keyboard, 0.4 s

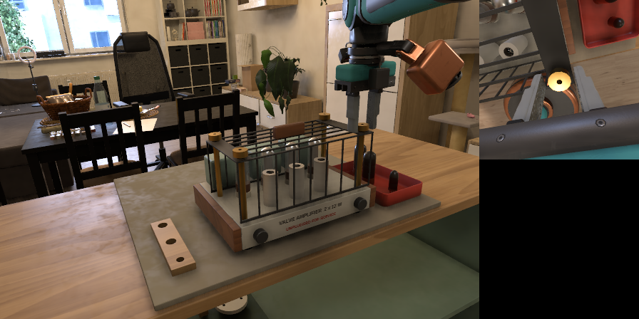R 239 187 673, 0 100 0, 91 0 41, 38. Camera 399, -2 35 94, 100 6 0

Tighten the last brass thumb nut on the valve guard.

> r17 w1 z22
